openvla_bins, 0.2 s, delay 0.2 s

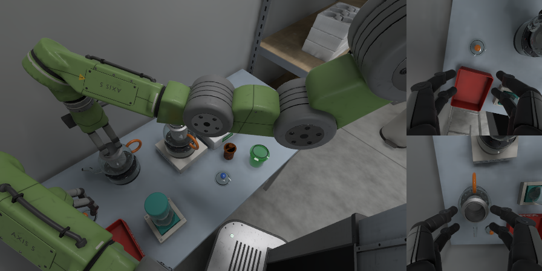R -286 13 582, -1 58 81, 65 62 -44, 59, tips 19 -38 146, 18 37 146, -18 37 146, -18 -37 146. L -323 216 493, 0 59 81, 58 -66 48, 74, tips 18 48 147, 18 -42 147, -18 -42 147, -18 42 147. Base. Camera 675, 1 -58 -81

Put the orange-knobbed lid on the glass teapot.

149 98 144 128 128 128 120 128 128 128 128 128 128 128 128 128 128 128 128 117 130 149 128 129 132 126 128 122 128 128 128 128 128 128 128 128 128 128 128 128 128
